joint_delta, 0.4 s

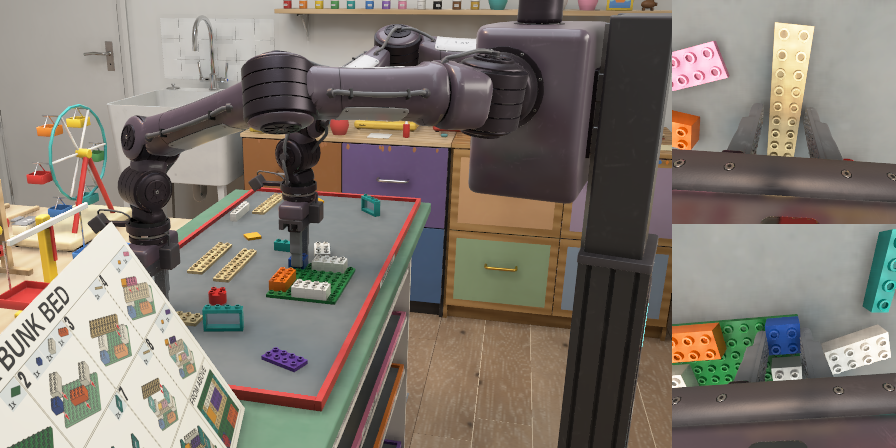R joints 96 -10 -113 72 -69 13 -19, 457 101 33, 0 -1 -100, 21 -98 1, 30. L joints 97 46 -120 65 -68 15 -57, 568 397 26, 0 0 -100, 20 -98 0, 40. Torso joints 687. Base. Camera -184 1219 530, 43 -85 -32, -89 -45 0

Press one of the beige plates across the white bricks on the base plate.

R499500499501502498501515 L499497500496499503499472 B500500500
